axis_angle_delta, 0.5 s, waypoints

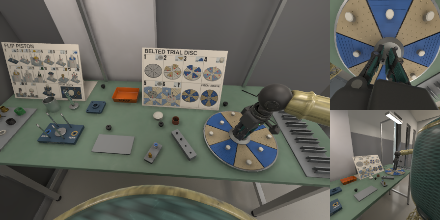R 582 -184 57, 10 8 -99, 65 -76 0, 17. Base. Head 17 47. Camera 127 22 601, 66 20 -73, 29 -96 0

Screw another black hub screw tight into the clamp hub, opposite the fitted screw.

position: -1.6 0.6 -0.1; rotation: 0.00 0.00 1.00 56.8
head: -0.9 -0.1
